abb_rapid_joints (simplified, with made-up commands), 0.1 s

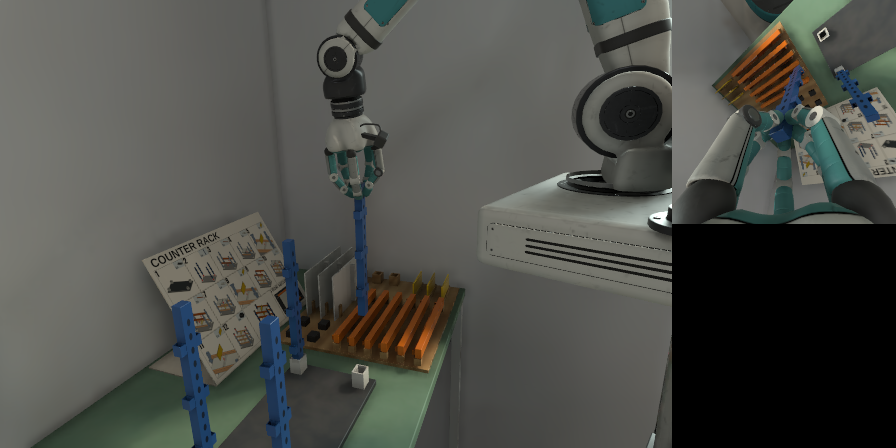R joints -20 9 122 -15 52 9, 474 101 1207, 6 -20 -98, 93 36 -2, 12, tips 0 -14 146, 14 -5 146, 7 11 146, -8 11 145, -16 -5 147. Torso joints 875. Base. Camera -92 719 1368, 69 -67 -26, -71 -71 -5
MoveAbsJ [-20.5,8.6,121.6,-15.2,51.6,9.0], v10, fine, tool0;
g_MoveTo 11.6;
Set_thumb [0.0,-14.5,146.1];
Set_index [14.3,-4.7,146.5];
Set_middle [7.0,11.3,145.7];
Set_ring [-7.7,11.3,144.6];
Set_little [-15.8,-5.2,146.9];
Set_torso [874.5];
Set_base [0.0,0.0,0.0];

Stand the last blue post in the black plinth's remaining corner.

MoveAbsJ [-26.8,8.8,124.3,-14.5,50.1,15.3], v400, fine, tool0;
g_MoveTo 0.0;
Set_thumb [0.0,4.8,133.2];
Set_index [-12.6,2.6,127.5];
Set_middle [5.0,-11.7,132.7];
Set_ring [-6.7,-8.7,134.6];
Set_little [13.0,2.5,126.9];
